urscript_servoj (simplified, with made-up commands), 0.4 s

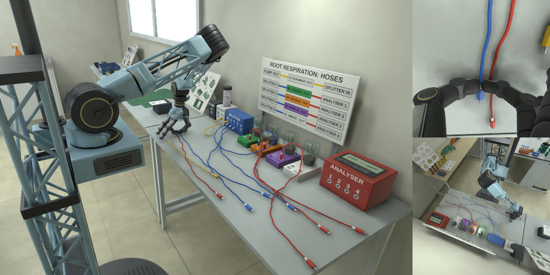R joints -4 69 54 99 -68 49 -89, 556 473 8, -4 8 -100, -100 4 5, 0, tips 0 -14 158, 30 118 162, 0 10 160, -30 118 162. Torso joints 606. Base. Camera -23 -839 659, 46 78 -43, 86 -51 0
servoj([-0.0767, 1.2116, 0.9454, 1.7334, -1.1865, 0.8467, -1.5559])
rq_move(254)
set_thumb([0.000, -0.014, 0.158])
set_index([0.030, 0.118, 0.162])
set_middle([0.000, 0.010, 0.160])
set_ring([-0.030, 0.118, 0.162])
set_torso([0.606])
set_base([0.000, 0.000, 0.0000])

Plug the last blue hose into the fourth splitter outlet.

servoj([-0.0349, 1.1839, 0.9392, 1.7908, -1.1920, 0.8236, -1.5546])
rq_move(255)
set_thumb([0.000, -0.011, 0.156])
set_index([0.030, 0.111, 0.167])
set_middle([0.000, 0.004, 0.157])
set_ring([-0.030, 0.114, 0.166])
